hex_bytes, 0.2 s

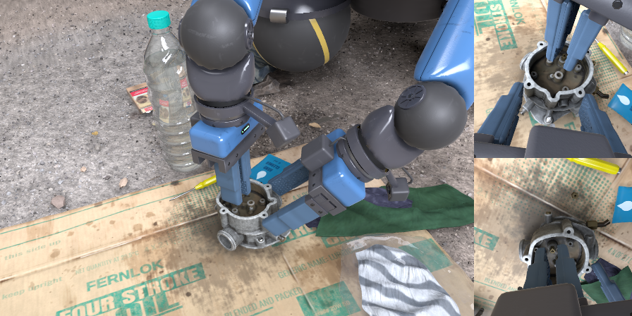R -38 415 461, 0 100 0, 53 -1 85, 12. L 18 435 447, -76 64 11, 15 0 99, 66. Camera 491, -5 62 79, 100 9 0

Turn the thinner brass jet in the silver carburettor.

8007FE847800800800DEC800800800800800800661
